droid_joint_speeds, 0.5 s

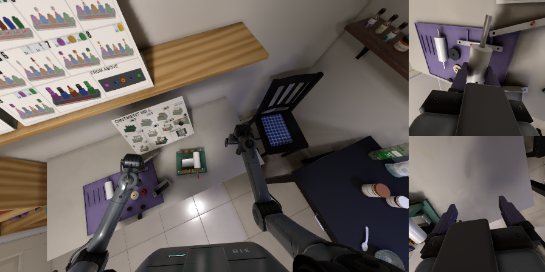R joints 6 -1 -5 86 0 -92 5, 468 -208 117, 0 0 -100, 0 -100 0, 94. L joints -14 26 -12 108 13 -100 16, 328 384 141, -9 38 -92, 20 -90 -39, 39. Torso joints 632. Base. Camera 216 -4 939, 36 -2 -93, -6 -100 0

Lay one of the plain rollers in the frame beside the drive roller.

[0.00, 0.00, 0.00, 0.00, 0.00, 0.00, 0.00, 0.00, 0.13, 0.45, -0.62, 0.23, -0.42, 0.37, -0.17, 1.00, 0.000, 0.000, 0.000, 0.000]
